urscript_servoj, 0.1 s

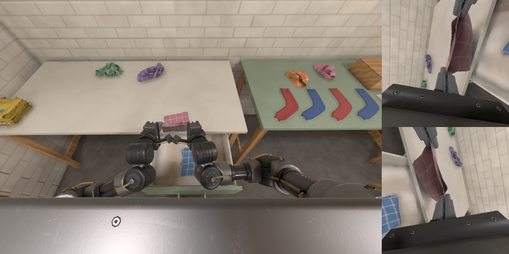R joints 32 9 -92 113 84 -60 -89, 486 16 975, 84 29 -45, 48 -1 88, 2. L joints 13 23 -65 128 70 -56 -100, 487 144 975, 87 -14 -47, -47 1 -88, 2. Torso joints 845. Base. Head 0 57. Camera 121 0 1527, 54 0 -84, 0 -100 0
servoj([0.5558, 0.1556, -1.6104, 1.9804, 1.4581, -1.0512, -1.5556]) # right
rq_move(250) # right
servoj([0.2182, 0.4023, -1.1354, 2.2327, 1.2259, -0.9826, -1.7443]) # left
rq_move(250) # left
set_torso([0.845])
set_base([0.000, 0.000, 0.0000])
set_head([0.0017, 0.9988])

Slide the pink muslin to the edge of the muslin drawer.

servoj([0.4519, 0.1560, -1.4890, 2.0611, 1.4619, -1.0069, -1.7308]) # right
rq_move(255) # right
servoj([0.1342, 0.2738, -1.0352, 2.2683, 1.2782, -0.9613, -1.9717]) # left
rq_move(252) # left
set_base([0.000, 0.000, -0.0005])
